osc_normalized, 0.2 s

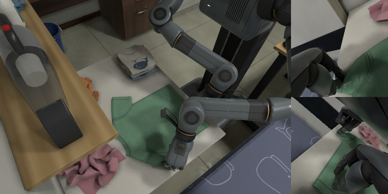R 418 229 768, 0 1 -100, 100 5 0, 3, tips 14 33 125, 25 61 124, 6 44 74, -13 40 66. L 608 294 756, -1 -1 -100, -82 -57 1, 0, tips 9 -46 120, 24 -48 122, 6 -45 63, -14 -42 56. Base. Camera 816 426 1496, -33 -47 -82, -82 58 0

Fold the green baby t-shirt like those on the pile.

[-0.002, 0.022, 0.008, -0.001, -0.001, 0.065, 0.84, 0.004, -0.012, -0.005, -0.001, 0.006, 0.000, 0.000, 0.000, 0.000, 0.000, 0.000, 0.000, 0.000, 0.000, 0.000, 0.000, 0.000, 0.000, 1.00, 0.000, 0.000, 0.000, 0.000, 0.000, 0.000, 0.000, 0.000, 0.000, 0.000, 0.000, 0.000, 0.000, 0.000, 0.000]
